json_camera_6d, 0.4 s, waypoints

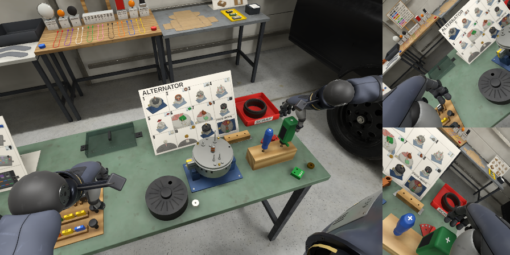R 366 -24 815, 5 70 71, -34 -66 67, 70, tips 15 5 124, 21 89 126, 4 89 125, -12 90 122, -28 88 109. L -215 160 533, 4 70 72, 18 70 -69, 42, tips 15 -18 124, 23 -75 125, 6 -76 125, -10 -40 66, -22 -39 59. Base. Camera 804, -4 -70 -71
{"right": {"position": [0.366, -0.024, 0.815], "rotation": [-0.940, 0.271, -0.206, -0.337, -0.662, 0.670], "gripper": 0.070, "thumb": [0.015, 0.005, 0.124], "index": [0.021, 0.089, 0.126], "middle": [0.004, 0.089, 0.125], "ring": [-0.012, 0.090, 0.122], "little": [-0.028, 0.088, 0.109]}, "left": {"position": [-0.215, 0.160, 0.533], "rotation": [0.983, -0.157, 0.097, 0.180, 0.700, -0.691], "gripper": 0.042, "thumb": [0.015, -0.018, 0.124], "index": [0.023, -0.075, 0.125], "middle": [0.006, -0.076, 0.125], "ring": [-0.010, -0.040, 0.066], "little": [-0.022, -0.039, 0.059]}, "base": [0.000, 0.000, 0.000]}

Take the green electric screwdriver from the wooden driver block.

{"right": {"position": [0.368, 0.003, 0.843], "rotation": [-0.945, 0.260, -0.200, -0.325, -0.665, 0.673], "gripper": 0.042, "thumb": [0.016, 0.032, 0.122], "index": [0.021, 0.074, 0.125], "middle": [0.004, 0.079, 0.124], "ring": [-0.012, 0.085, 0.122], "little": [-0.027, 0.087, 0.110]}, "left": {"position": [-0.215, 0.160, 0.533], "rotation": [0.983, -0.157, 0.097, 0.180, 0.700, -0.691], "gripper": 0.042, "thumb": [0.015, -0.018, 0.124], "index": [0.023, -0.076, 0.125], "middle": [0.006, -0.076, 0.125], "ring": [-0.010, -0.040, 0.065], "little": [-0.021, -0.038, 0.058]}, "base": [0.000, 0.000, 0.000]}
